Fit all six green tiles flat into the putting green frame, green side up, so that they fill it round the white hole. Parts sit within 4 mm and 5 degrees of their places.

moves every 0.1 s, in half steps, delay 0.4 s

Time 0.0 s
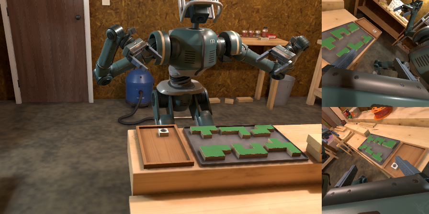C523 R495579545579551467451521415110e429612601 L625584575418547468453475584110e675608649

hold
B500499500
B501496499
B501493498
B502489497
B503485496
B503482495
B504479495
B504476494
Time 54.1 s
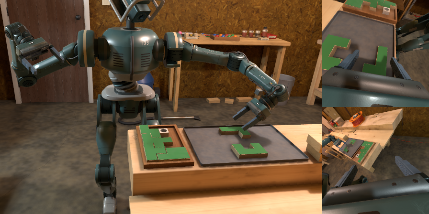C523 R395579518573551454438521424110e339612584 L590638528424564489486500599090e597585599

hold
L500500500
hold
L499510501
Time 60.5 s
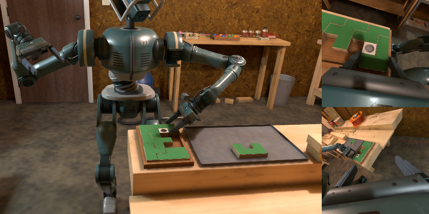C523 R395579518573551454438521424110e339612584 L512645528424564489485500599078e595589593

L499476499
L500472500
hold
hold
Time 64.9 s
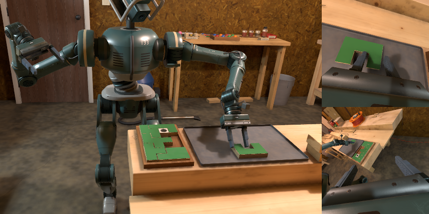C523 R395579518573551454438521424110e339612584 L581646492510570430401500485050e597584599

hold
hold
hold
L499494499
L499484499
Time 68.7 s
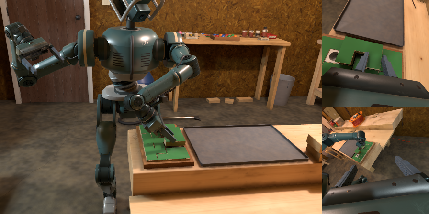C523 R395579518573551454438521424110e339612584 L515638493570571511515500401038e530578536

L501506501500498500500e496494499
L503510500e493492499
L499508499e490492496
L494508500e490496499
L494508500e493496499
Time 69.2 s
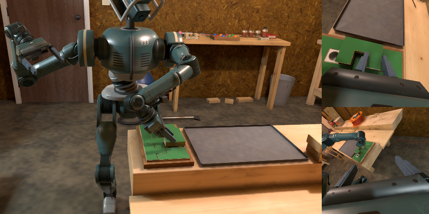C523 R395579518573551454438521424110e339612584 L516639493570571511516500401038e530578536

L496512499e491498497
L499510499e493498499
L500508500
L500504500
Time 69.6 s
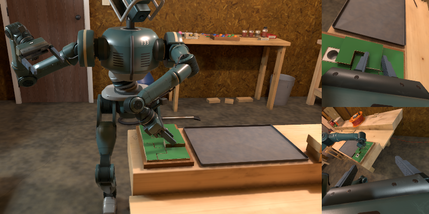C523 R395579518573551454438521424110e339612584 L515642493570571511516500401038e528577535

hold
L500500500
hold
hold
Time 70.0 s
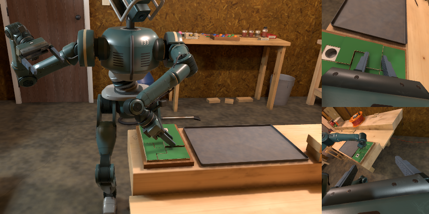C523 R395579518573551454438521424110e339612584 L515643492570571511516500401038e527577535

L500500500500500500510
L500500500500500500508
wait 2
L500492500
L500480500
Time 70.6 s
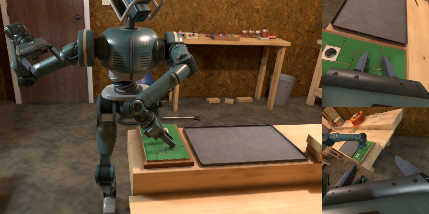C523 R395579518573551454438521424110e339612584 L515643492570571511516500401046e527577535

L494460500e497468500
L486442497e486454500
L476430496e476442505
L467424496e468446505
L469434495e469458506
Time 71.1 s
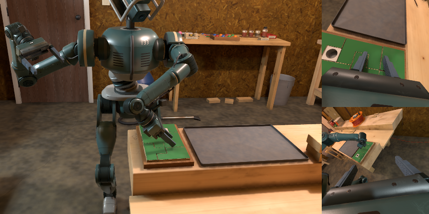C523 R395579518573551454438521424110e340612584 L515640493570571511516500401046e527574535

L474454495
L483476497
L493490499
hold
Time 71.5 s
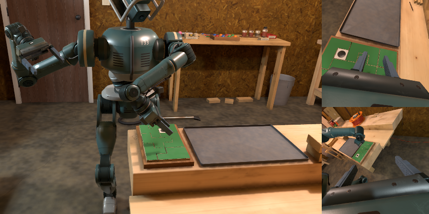C523 R395579518573551454438521424110e339612584 L509624492570571511516500401046e521563536

hold
hold
hold
hold
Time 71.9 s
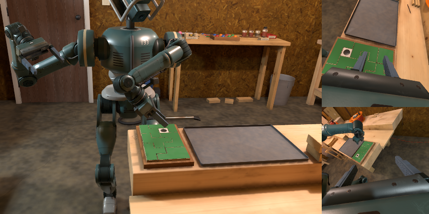C523 R395579518573551454438521424110e339612584 L506621491570571511516500401046e519562537

hold
hold
hold
hold
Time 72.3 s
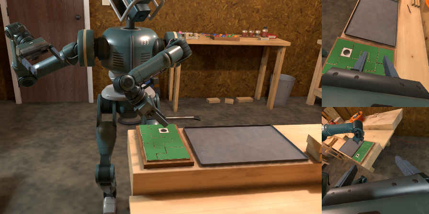C523 R395579518573551454438521424110e339612584 L506621491570571511516500401046e519562537

hold
hold
hold
hold
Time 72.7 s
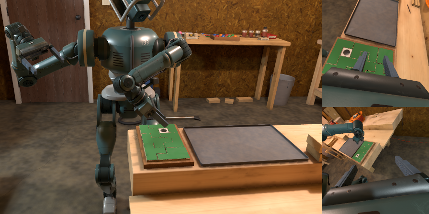C523 R395579518573551454438521424110e339612584 L506621491570571511516500401046e519562537

done
